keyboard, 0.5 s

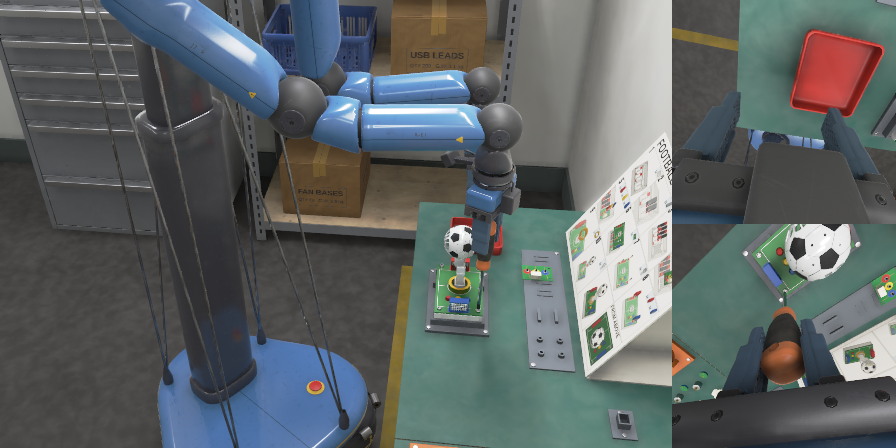R 236 835 1062, 0 100 0, 56 0 83, 33. L 269 931 1393, 0 100 0, -14 0 -99, 82. Base. Camera 1045, -2 60 80, 100 3 0

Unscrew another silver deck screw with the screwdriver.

R> a1 w1 e64 x33
